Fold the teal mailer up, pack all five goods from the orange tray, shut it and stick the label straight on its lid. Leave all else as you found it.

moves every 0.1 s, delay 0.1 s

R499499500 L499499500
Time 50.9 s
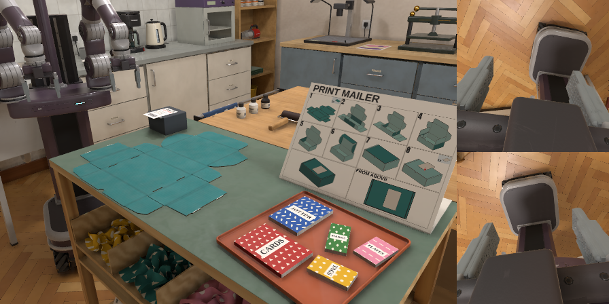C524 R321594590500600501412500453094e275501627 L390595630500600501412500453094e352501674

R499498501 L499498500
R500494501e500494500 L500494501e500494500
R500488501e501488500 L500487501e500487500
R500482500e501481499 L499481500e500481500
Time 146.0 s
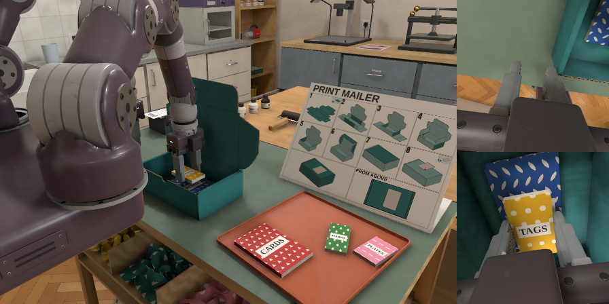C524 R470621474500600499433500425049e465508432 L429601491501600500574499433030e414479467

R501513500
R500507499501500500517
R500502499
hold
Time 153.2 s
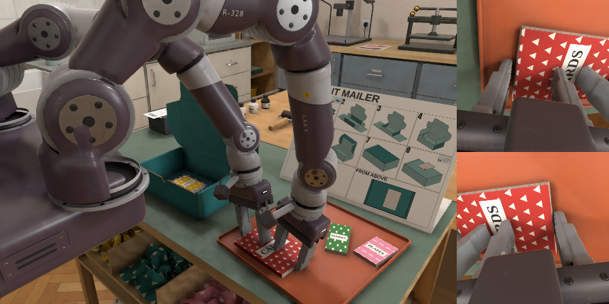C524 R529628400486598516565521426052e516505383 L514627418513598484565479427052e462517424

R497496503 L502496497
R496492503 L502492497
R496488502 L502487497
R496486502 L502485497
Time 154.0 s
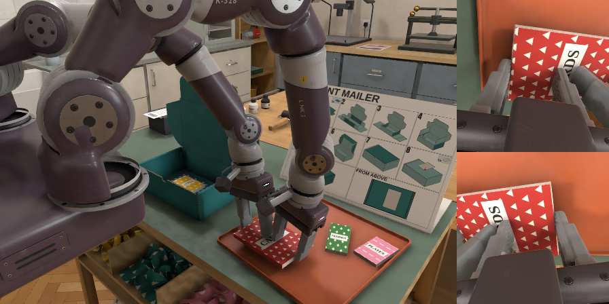C524 R529622401488598515565519426054e514499383 L514622417512598484565480427054e461513424

hold
hold
R495493503 L501492499
R494487506 L499486502
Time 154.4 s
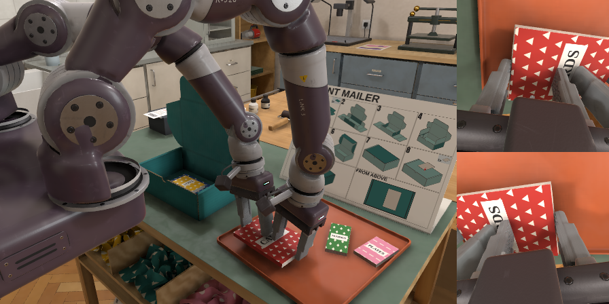C524 R528622401488598515565519426054e514499383 L514621417512598484565481427054e461513424

R489480514501499501500 L495479510
R484476522 L490475518499499499500
R479477531501498501500 L485475526
R476480537 L482479532499498499500
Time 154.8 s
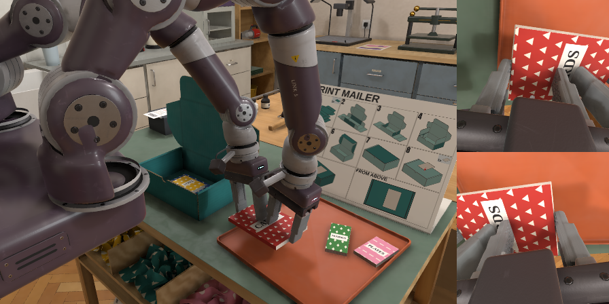C524 R524613408488598515566519427054e508491387 L509612425512598484566480427054e457503429

R474483540501497502500 L480482535499498499500
R473484540501497502500 L479483535499498499500
R472486539501497502500 L478485534499498499500
R471487538502498502500 L477487534499498499500
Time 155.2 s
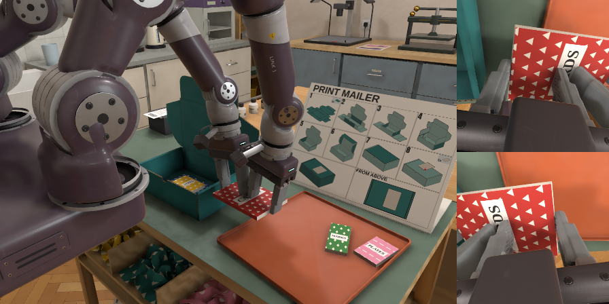C524 R515607424488598513568518429055e499487396 L500606440513598484568480429055e451495438

R469490538502498502500 L475490534500498499500
R467493538502497502500 L473492533500498499500
R466495537501497502500 L472495532500497499500
R465497537501497502500 L471497532
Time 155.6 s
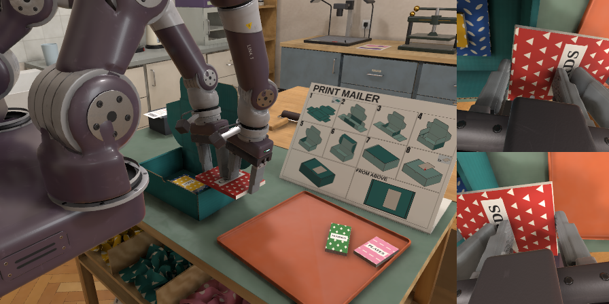C524 R504604438487598513570518431055e491485404 L488603454513598485570480432055e444490447

R464498536502497502500 L471498532499498499500
R464498536502497502500 L471498532499498499500
R464498536 L471499531500498499500
R464500535 L471500531500498499500
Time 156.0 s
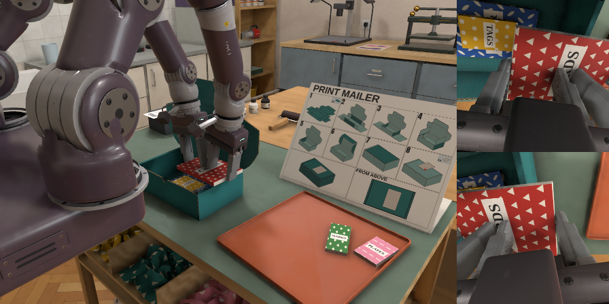C524 R492604451487598513572518433055e485487411 L476603466513598484572480433055e438488454

R465505534502499502507 L473504530500499499507
R468510533 L476510529
R476520528 L484521523
R485528522 L492529517
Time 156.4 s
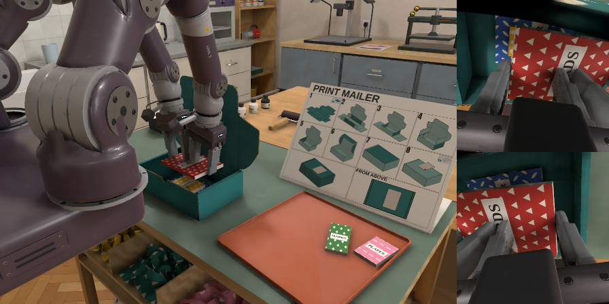C524 R480609465487598513572518433055e476494421 L463608480513598484572480434055e431492465

R492530514502499502500 L499531509
R496528508 L503528503500499498500
R497521504 L504521499
R498514502 L503514498
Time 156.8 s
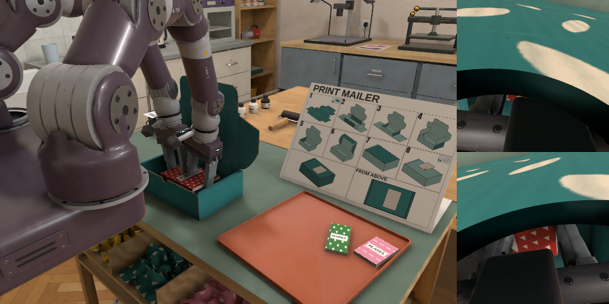C524 R479621468486598513573519434055e476504426 L463620483513598485572480434055e433502469

R498508500 L501508499
R500504499 L500504500
R501501499 L499502501
R501500499 L498501501
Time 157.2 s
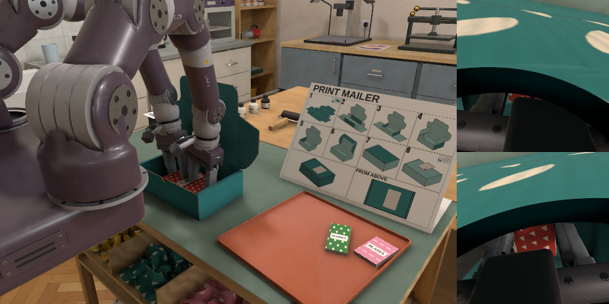C524 R479623468486598514573520434053e477506426 L462623484514598485572479434052e433504470

hold
hold
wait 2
R500499498
R501499498
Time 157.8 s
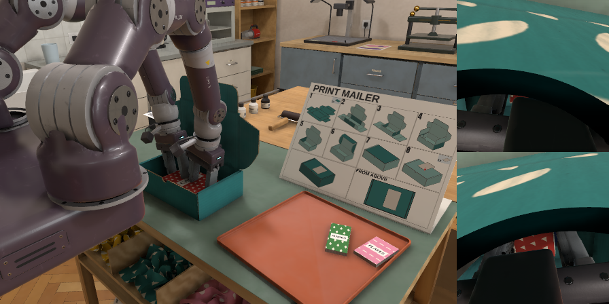C524 R479623468485598514573520434052e477506426 L462623484515598484572479434052e433504471

hold
hold
hold
R500492499 L500492499
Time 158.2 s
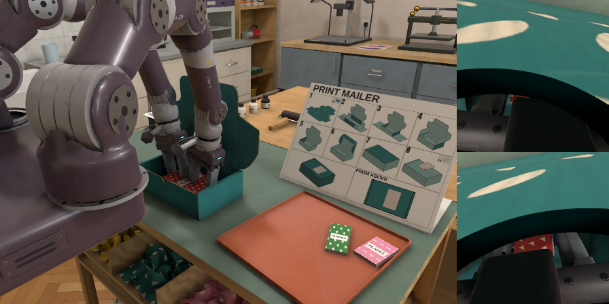C524 R480623467485598514573520434052e478506426 L462623484515598485572479434052e433504471

R501482498 L499482500
R503470495 L495469501501500501500
R507462489 L489461501
R515464480 L478462503503500503500
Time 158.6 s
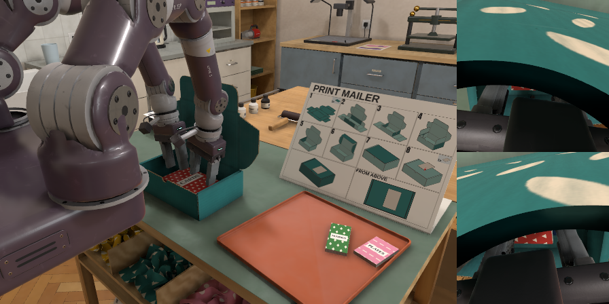C524 R481615466485598514573521434052e478501423 L461614485514598485572480434052e431498469

R523473471499499500500 L466469506504500505500
R531485463499496499500 L456478509505500507500
R536493459500492498500 L450486510506500508500
R537498457500486496500 L450492509506500507500
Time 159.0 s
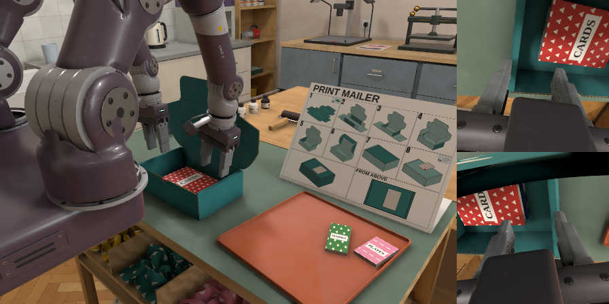C524 R493605452485598514576520439052e485489412 L443602488506600493574490433052e420483466

R537500457499481495540 L455495507505500507500
R539501457499478494540 L467496505504500505500
R540503459499477494535 L480497503503500504500
R543505462499477494500 L491499501
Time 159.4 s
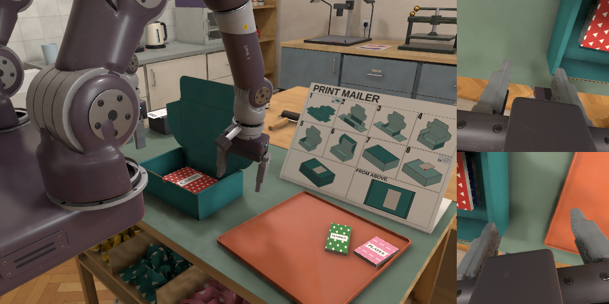C524 R507605437488599511590516460094e492487405 L430601491501600498574498433052e414480467

R546507466499477494500
R548509471499477494500
R550510475498476494500 L499499499
R552511477498476495500
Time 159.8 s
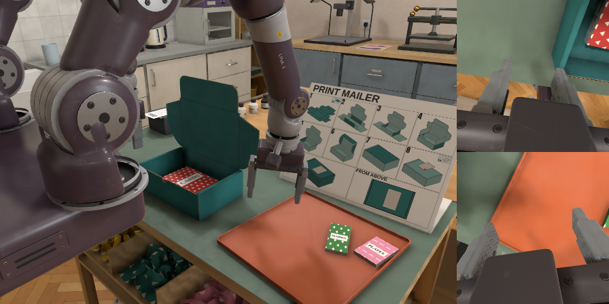C524 R528609424492599507600508497094e505492397 L429601491499600499574500433052e414480467

R551512478498477495500
R552512478498477495500
R552512478498477495500
R551512479498477495500
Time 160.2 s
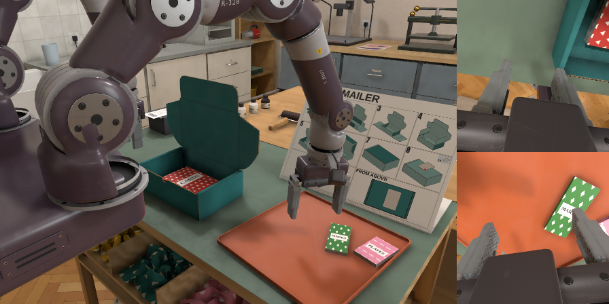C524 R550614415495600503595504530094e515501392 L428601491499600499574500433052e414480466

R551512479498477495500
R548512480498481496500
R544511481498485497500
R534508486499490497500
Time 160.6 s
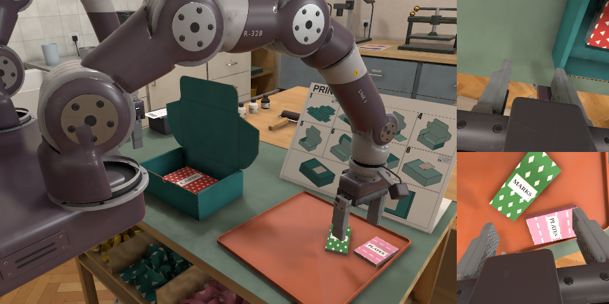C524 R570619408498600500584501555094e524513387 L429601491499600499574500433052e414480466

R523505490
R511502495
hold
hold
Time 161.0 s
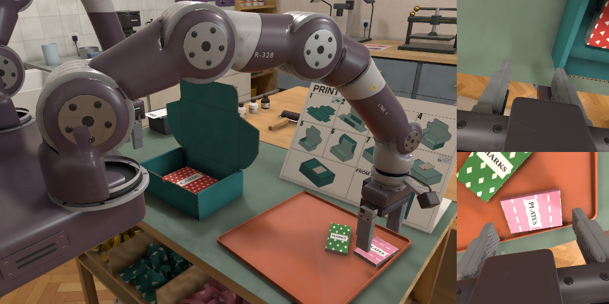C524 R576621405500600500581500558094e527518385 L429601491499600499574500433052e414480466

hold
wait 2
R499499501
hold
hold
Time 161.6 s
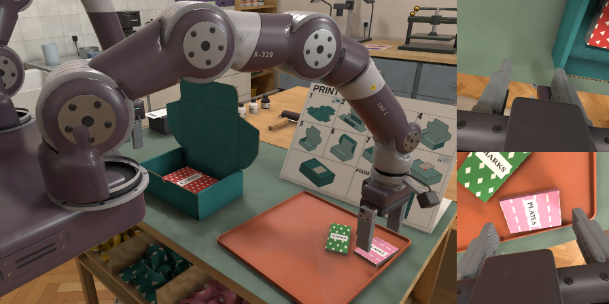C524 R576621405500600500582500558094e527518386 L429601491499600499574500433052e414480466

hold
R498502499
R498506499
R499511500
R499515500
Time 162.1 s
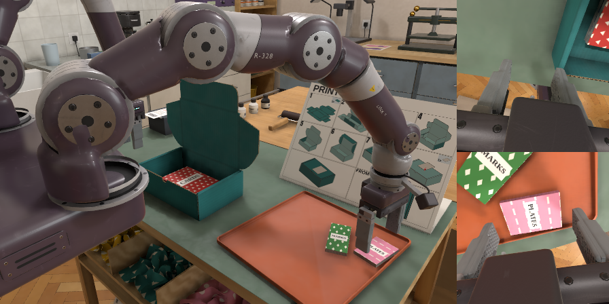C524 R576623405500600500581500558094e527520386 L428601491499600499574500433052e414480466

R499515500
R499512500
R500508500
R500504500
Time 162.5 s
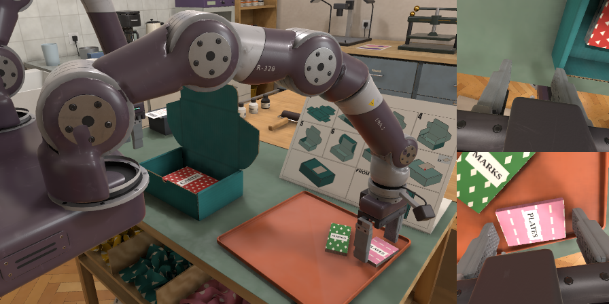C524 R576629406500600500581500558094e528525386 L429601491499600499574500433052e414480466

R499501499
hold
hold
R499499500500500500479
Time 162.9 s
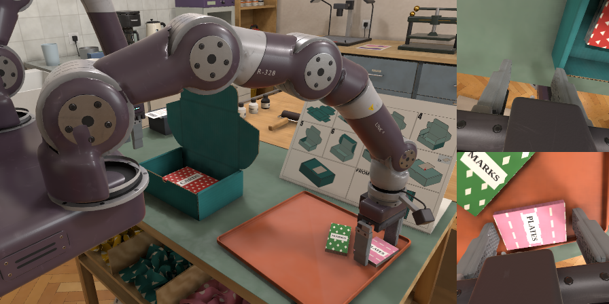C524 R576630405500600500581500558094e528525386 L429601491499600499574500433052e414480466

hold
hold
hold
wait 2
R498491500
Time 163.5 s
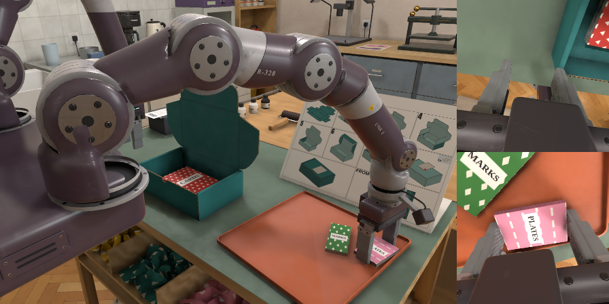C524 R576630406500600500581500558079e528526386 L429601491499600499574500433052e414480466

R495483501
R487474504500499500500
R478469507499498500500
R466471512499497500500
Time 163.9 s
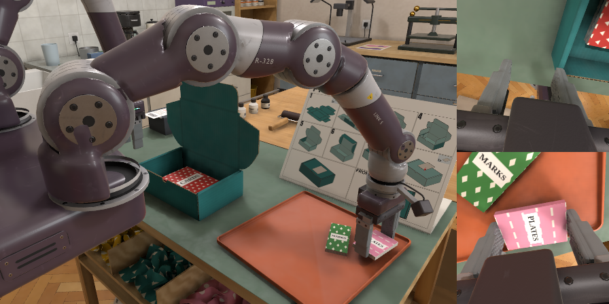C524 R574624406501600500581499558079e526519387 L429601491499600499574500433052e414480466

R456478517500496501500
R450484519500496501500
R449487519500497501500
R447489520500497501500
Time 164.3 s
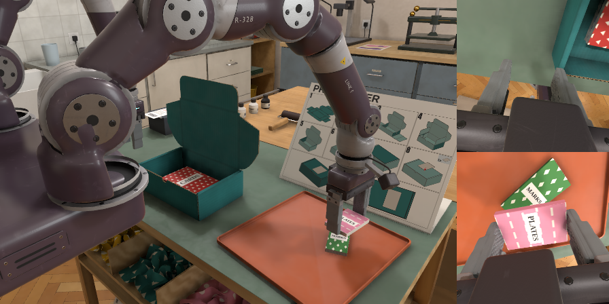C524 R555614413502600500578499563079e514501392 L428601491499600499574500433052e414480466

R447489520500497502500
R447489520500496501500
R447489520500496501500
R448490521500497501500
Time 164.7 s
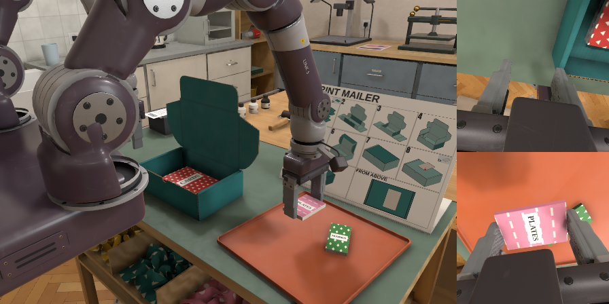C524 R537610421502600500575499566079e506494397 L428601491499600499574500433052e414480466

R449491523500497502500
R450493526501496501500
R452494529501496501500
R455496533500497501500
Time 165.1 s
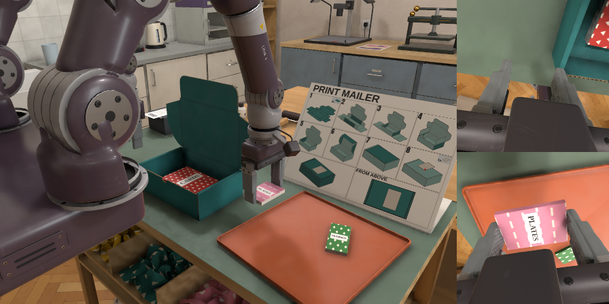C524 R516607430501600500572499569079e493488403 L428601491499600499574500433052e414480466

R457497536500497501500
R458499538501497501500
R459499540501497501500
R459499540
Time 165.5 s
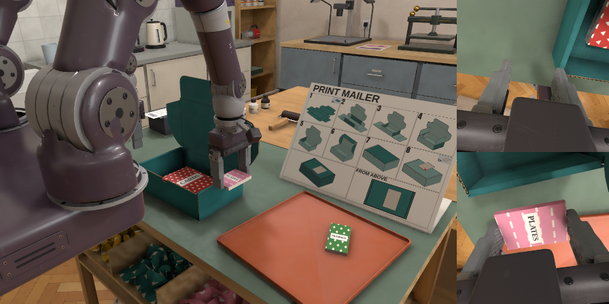C524 R498606444501600499569500572079e481489411 L428601491499600499574500433052e414480466

R459499539501498501500
R459501539501499501500
R462504539
R467512536
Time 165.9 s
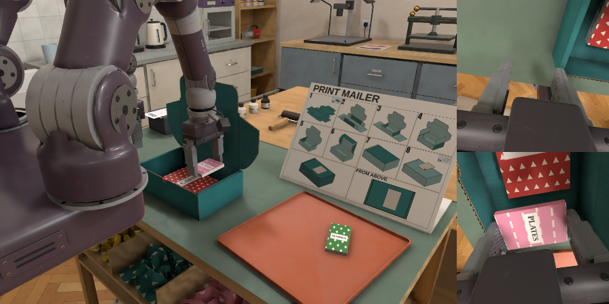C524 R480606463501600499567500574079e469495422 L428601491499600499574500433052e414480466

R474520532
R484527523
R493530514
R498526506
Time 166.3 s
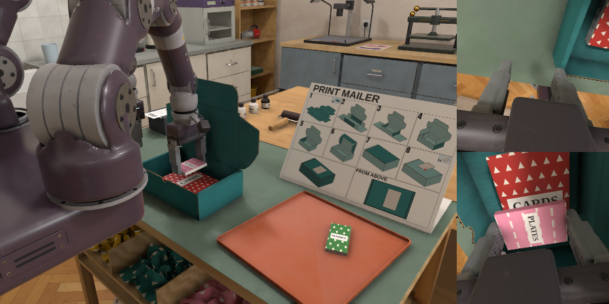C524 R470615475501600499567500574079e465507429 L428601491499600499574500433052e414480466

R500519502
R500511500
R500506499501500500515
hold
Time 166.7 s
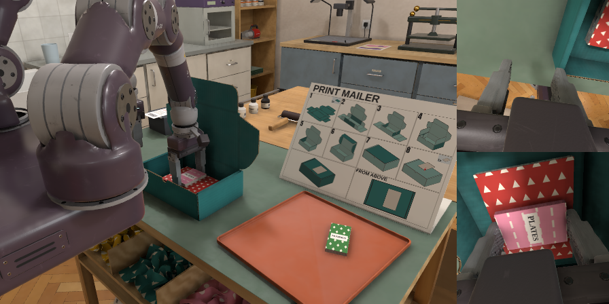C524 R470622476500600500567500574079e465512430 L428601491499600499574500433052e414480466

hold
hold
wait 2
R501493498
R501483498
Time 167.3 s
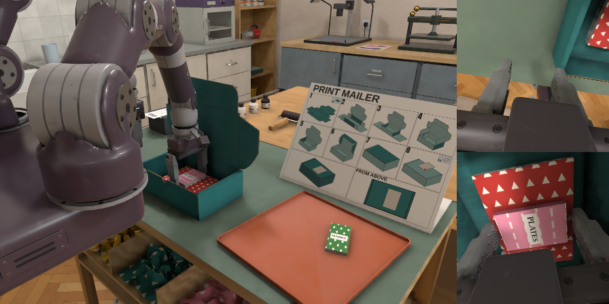C524 R470622476500600500567500574094e465511430 L428601491499600499574500433052e414480466

R504469494
R509462489
R519465478
R528475469499502500500
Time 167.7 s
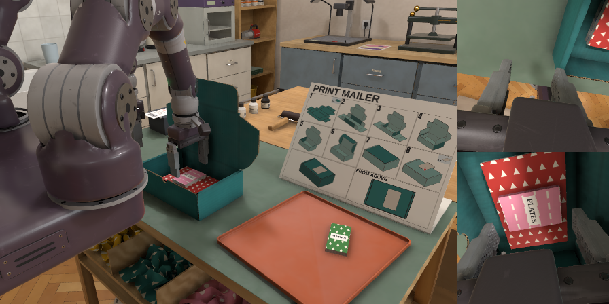C524 R472612474500600501567499574094e466502427 L428601491499600499574500433052e414480466

R535485461499506500500
R538494458499511500500
R539499456499517500500
R539500456499521500465
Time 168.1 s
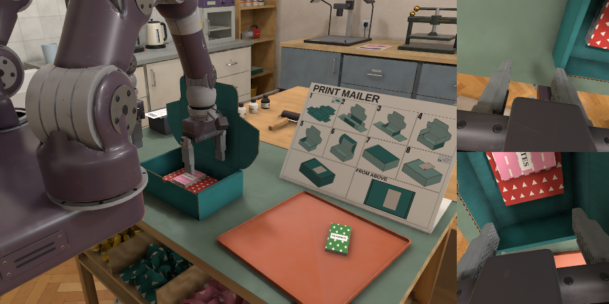C524 R485605460500600500573500568094e473492418 L428601491499600499574500433052e414480467

R540499456500522500500
R541500455500523499500
R542502457499523499500
R543504460499523500500
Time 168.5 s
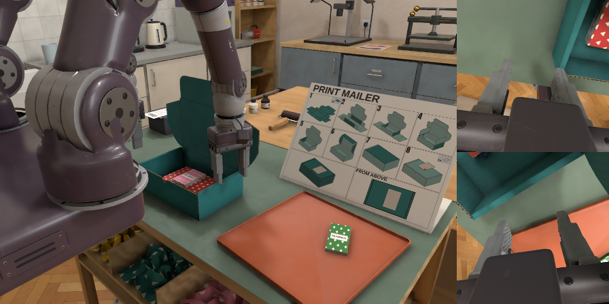C524 R502605442500600501590500543059e484488409 L428601491499600499574500433052e414480467

R546507466499523500500
R550511471499523499500
R552514477500523499500
R553515480500523499500
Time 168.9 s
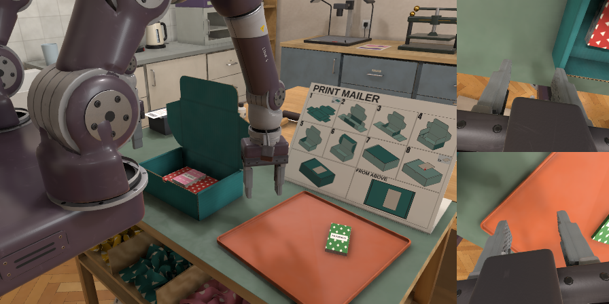C524 R523609427500600500600500508059e500492401 L428601491499600499574500433052e414480467

R553516482500523499500
R553517483500523499500
R551517484500520499500
R548515485500516499500
